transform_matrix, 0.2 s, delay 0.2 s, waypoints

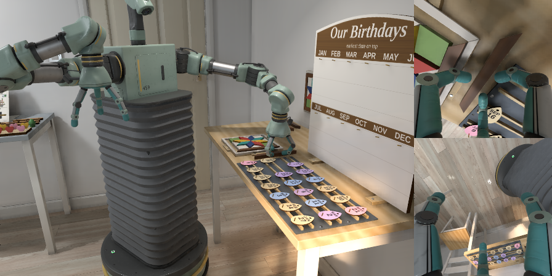R 275 -354 258, 0 0 -100, 0 100 0, 142, tips 0 -82 147, 71 41 147, -71 41 147. L 547 243 12, -10 7 -99, 89 45 -6, 45, tips 0 31 132, 26 -15 132, -26 -15 133. Base. Camera 1110 -810 468, -63 71 -31, 75 66 -4
right matrix: -1.000 0.000 -0.002 0.275 0.000 1.000 0.001 -0.354 0.002 0.001 -1.000 0.258; gripper: 0.142; thumb: 0.000 -0.082 0.147; index: 0.071 0.041 0.147; middle: -0.071 0.041 0.147
left matrix: -0.447 0.889 -0.102 0.547 0.888 0.455 0.068 0.243 0.106 -0.060 -0.993 0.012; gripper: 0.045; thumb: 0.000 0.031 0.132; index: 0.026 -0.015 0.132; middle: -0.026 -0.015 0.133
base: 0.000 0.000 0.000

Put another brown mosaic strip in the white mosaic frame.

right matrix: -1.000 0.000 -0.002 0.276 0.000 1.000 0.000 -0.354 0.002 0.000 -1.000 0.258
left matrix: -0.444 0.890 -0.103 0.547 0.890 0.452 0.066 0.243 0.105 -0.062 -0.993 0.006; gripper: 0.044; middle: -0.026 -0.015 0.132
base: 0.000 0.000 0.001
